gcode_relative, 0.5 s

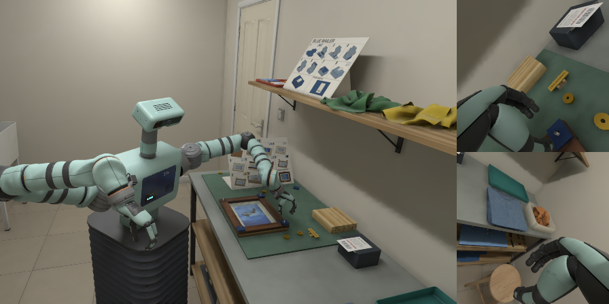R 408 -357 1153, 0 0 -100, 100 3 0, 33, tips 13 17 105, 20 62 105, 6 62 105. L 522 389 934, -1 1 -100, -64 -77 0, 42, tips 13 -12 104, 20 -66 106, 5 -66 106. Base. Camera 927 -808 1635, -49 81 -33, 84 54 5

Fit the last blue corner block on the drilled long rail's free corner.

T1 G91 G1 X0.3 Y-1.0 Z-0.3 A0.0 B0.0 C0.0 S32.6
T2 G91 G1 X-0.6 Y-0.8 Z0.3 A0.1 B0.2 C0.0 S41.6
M100 (base) -26.7 21.5 -4.9
